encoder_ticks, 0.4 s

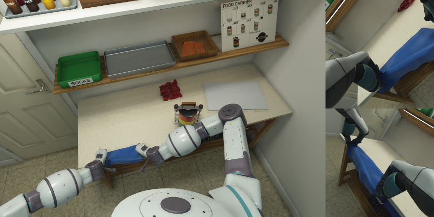R joints 92 31 -116 120 18 -62 91, 541 49 845, 6 3 -100, 90 42 7, 0, tips 19 47 155, 27 59 153, 6 60 154. L joints 91 66 -114 123 14 -56 78, 575 304 845, 9 17 -98, -99 15 -7, 0, tips 22 -46 154, 32 -63 155, 6 -59 153. Torso joints 531. Base. Camera 49 21 2036, 56 -14 -81, -27 -96 -2
3100,2403,730,3414,2255,1341,3081,0,19,47,155,27,59,153,6,60,154,3079,2804,753,3443,2212,1411,2937,0,22,-46,154,32,-63,155,6,-59,153,531,0,0,2048

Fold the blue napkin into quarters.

3100,2403,730,3414,2255,1341,3081,1,24,81,141,29,44,146,7,53,149,3079,2804,753,3443,2212,1411,2937,0,25,-73,143,28,-43,146,6,-54,150,531,0,0,2048
